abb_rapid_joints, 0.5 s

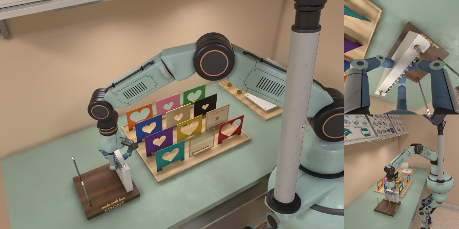R joints -57 52 64 -8 60 -32, 327 538 113, -1 -2 -100, -5 100 -2, 21, tips 0 -25 132, 12 9 131, -13 8 130. Torso joints 273. Base. Camera -386 691 876, 69 -36 -62, -49 -87 -4
MoveAbsJ [-57.3,52.4,64.5,-7.8,60.5,-31.7], vmax, fine, tool0;
g_MoveTo 20.6;
Set_thumb [0.0,-25.1,132.1];
Set_index [11.6,9.0,130.6];
Set_middle [-12.7,8.2,130.4];
Set_torso [273.2];
Set_base [0.0,0.0,0.0];

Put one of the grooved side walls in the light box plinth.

MoveAbsJ [-57.3,52.5,65.1,-7.9,59.6,-31.5], vmax, fine, tool0;
g_MoveTo 6.2;
Set_thumb [0.0,-24.0,131.1];
Set_index [11.5,7.7,130.1];
Set_middle [-13.2,7.3,130.4];
Set_base [-0.1,-0.1,0.0];
